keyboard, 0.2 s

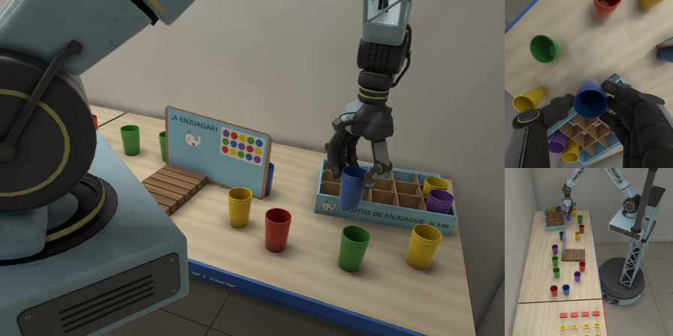R 262 424 761, 0 100 0, -52 0 85, 51, tips 0 -36 176, 30 30 177, 0 38 179, -30 30 178. Base. Camera 584, 3 49 87, 100 -5 0

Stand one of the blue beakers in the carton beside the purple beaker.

> d41 r17 w10 x15
